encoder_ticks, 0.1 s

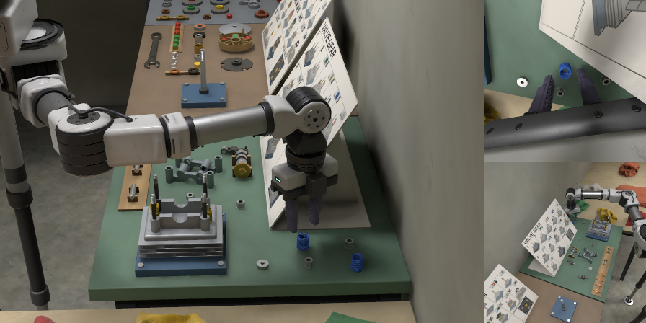R joints 70 96 -89 87 -84 92 -103, 748 -253 57, 0 0 -100, 87 50 0, 37. Torso joints 584. Base. Camera 626 -1435 890, 1 86 -51, 100 -2 -1
2847,3146,1040,3040,1094,3093,881,37,584,0,0,2048

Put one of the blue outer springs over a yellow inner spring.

2848,3137,1031,3044,1084,3082,876,37,584,0,0,2048
